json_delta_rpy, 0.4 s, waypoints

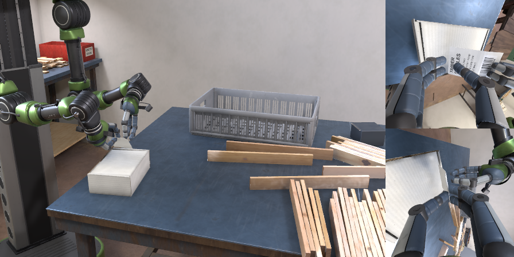R 555 108 182, -44 77 -46, -25 39 89, 0, tips 0 -8 145, 12 5 146, -12 5 146. L 500 197 151, 29 -41 -87, 52 -69 50, 13, tips 0 16 146, 12 -15 147, -12 -15 147. Base. Camera 1781 -607 717, -70 63 -34, 67 74 -1

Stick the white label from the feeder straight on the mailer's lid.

{"right": {"position": {"x": 2.5, "y": 2.8, "z": -26.5}, "rotation": {"roll": 1.6, "pitch": -1.8, "yaw": 1.0}, "thumb": {"thumb_x": 0.0, "thumb_y": 4.6, "thumb_z": -2.0}, "index": {"index_x": 0.0, "index_y": -5.8, "index_z": -2.8}, "middle": {"middle_x": 0.0, "middle_y": -6.5, "middle_z": -2.9}}, "left": {"position": {"x": 1.1, "y": -5.8, "z": -4.0}, "rotation": {"roll": 0.2, "pitch": -0.4, "yaw": 1.1}, "grip": 0.10, "thumb": {"thumb_x": 0.0, "thumb_y": -0.5, "thumb_z": 0.1}, "index": {"index_x": 0.0, "index_y": 0.1, "index_z": 0.0}, "middle": {"middle_x": 0.0, "middle_y": 0.6, "middle_z": 0.3}}, "base": {"forward": -0.1, "left": 0.1, "turn_left": 0.0}}
